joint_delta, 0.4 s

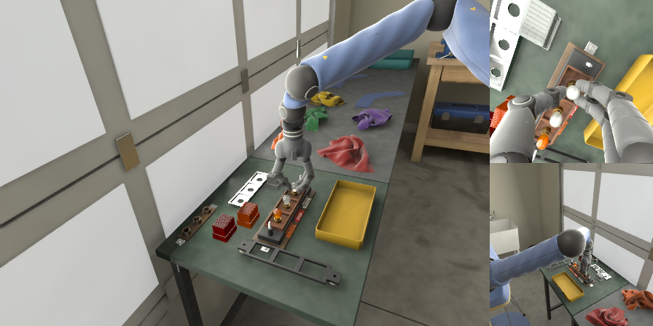R joints 129 33 -130 106 -67 26 -54, 755 -226 875, -1 0 -100, -86 -52 1, 12, tips 0 -19 176, 15 17 177, -15 16 177. Torso joints 475. Base. Camera 373 522 1465, 53 -68 -51, -82 -57 -9

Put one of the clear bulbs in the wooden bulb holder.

R528481459507540513097488t500526487i500481492m500481492 T501 B500500500
